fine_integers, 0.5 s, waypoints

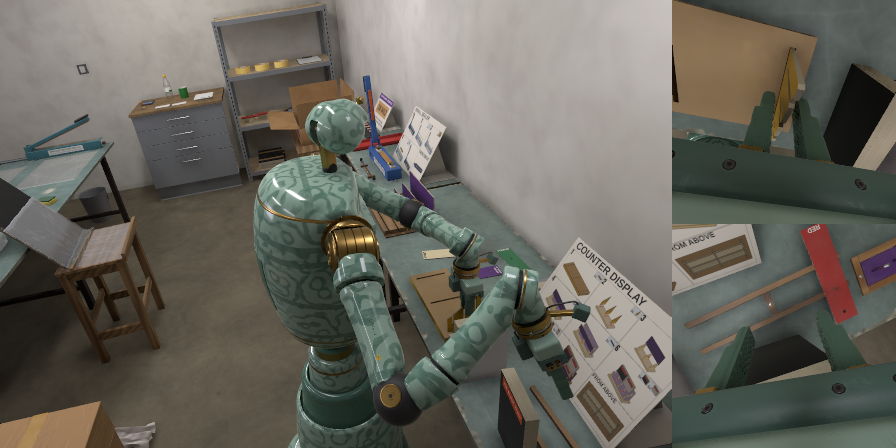R 381 -526 203, 30 -26 -92, -21 -96 21, 60. L 376 -127 63, 2 0 -100, 0 -100 0, 19. Base. Camera -50 -1082 933, 9 87 -48, 98 -17 -13
38075,-52637,20293,28482,-2498,4869,5999,37621,-12655,6334,31405,65,253,1910,0,0,0

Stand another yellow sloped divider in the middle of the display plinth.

38069,-52626,20302,28479,-2498,4870,5999,39190,-9094,18504,31225,-526,1159,1910,-5,2,-1
